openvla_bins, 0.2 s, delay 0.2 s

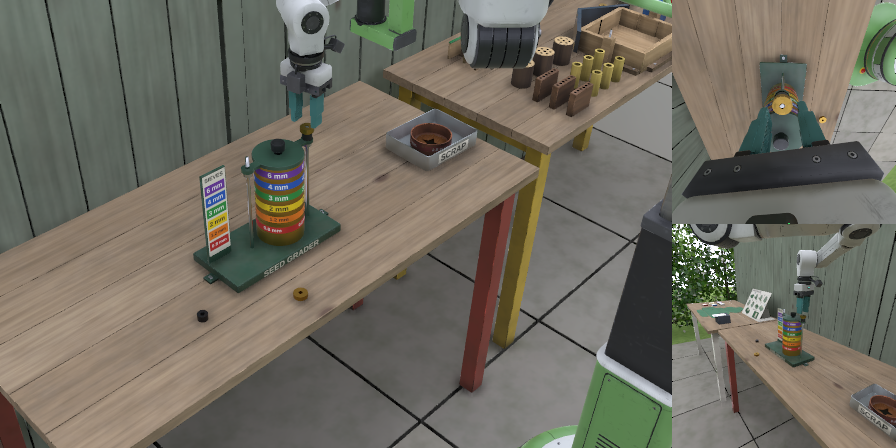R -61 -221 1778, -1 79 61, 84 34 -42, 38. Base. Camera 1201, 1 -79 -62

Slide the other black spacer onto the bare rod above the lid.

124 152 107 128 111 115 102 128 128 128
